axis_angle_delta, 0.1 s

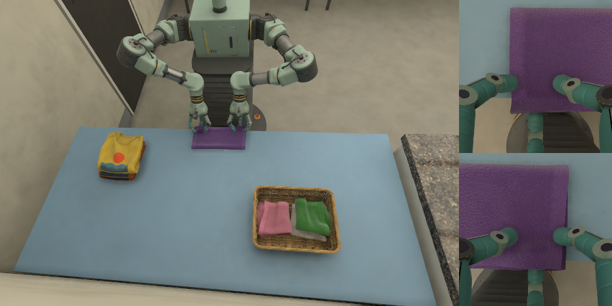R 454 -94 833, 40 0 -91, -42 -89 -19, 45, tips 0 -30 146, 26 15 147, -26 15 147. L 444 104 834, 41 0 -91, 47 -86 21, 45, tips 0 30 146, 26 -15 146, -27 -15 146. Base. Camera 1155 175 1835, -49 -10 -87, -7 99 -7

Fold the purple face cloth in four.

right position: -0.9 0.0 0.0; gripper: 4.5; thumb: 0.0 0.0 0.0; index: 0.0 0.0 0.0; middle: 0.0 0.0 0.0
left position: -1.0 0.0 0.0; rotation: 0.41 0.89 0.21 0.1; gripper: 4.5; thumb: 0.0 0.0 0.0; index: 0.0 0.0 0.0; middle: 0.0 0.0 0.0
base: 0.0 0.0 0.0
